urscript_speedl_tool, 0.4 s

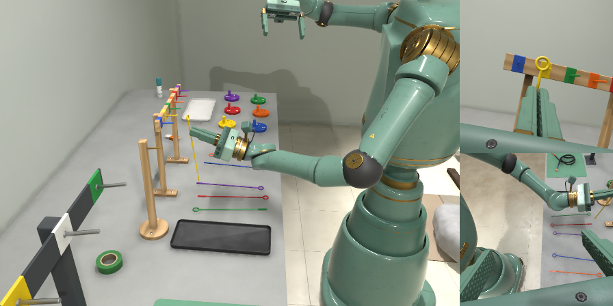R 174 277 1262, 2 62 -78, -99 -11 -12, 110. L -100 485 969, -94 -31 16, 17 0 99, 2. Camera 1508, 0 50 87, 100 0 0

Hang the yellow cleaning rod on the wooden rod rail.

speedl(in_tool([0.000, 0.000, 0.000, 0.00, 0.00, 0.00]), a=5) # right
rq_move(0) # right
speedl(in_tool([-0.015, 0.038, 0.022, 0.18, 0.12, 0.05]), a=5) # left
rq_move(254) # left
